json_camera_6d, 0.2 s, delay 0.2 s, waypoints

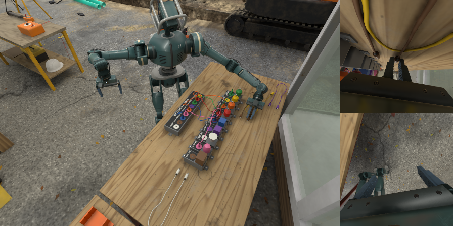R -368 -124 1153, 4 67 74, -98 18 -10, 110. L 546 25 1255, -39 92 6, 84 38 -39, 14. Base. Camera 988, -4 -67 -74
{"right": {"position": [-0.368, -0.124, 1.153], "rotation": [0.197, 0.719, -0.666, -0.979, 0.175, -0.101], "gripper": 0.110}, "left": {"position": [0.546, 0.025, 1.255], "rotation": [0.376, 0.102, 0.921, 0.841, 0.379, -0.385], "gripper": 0.014}, "base": [0.000, 0.000, 0.000]}

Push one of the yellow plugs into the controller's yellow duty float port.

{"right": {"position": [-0.368, -0.124, 1.153], "rotation": [0.197, 0.719, -0.666, -0.979, 0.175, -0.101], "gripper": 0.110}, "left": {"position": [0.548, 0.017, 1.255], "rotation": [0.381, 0.104, 0.919, 0.836, 0.385, -0.391], "gripper": 0.000}, "base": [0.000, 0.000, 0.000]}
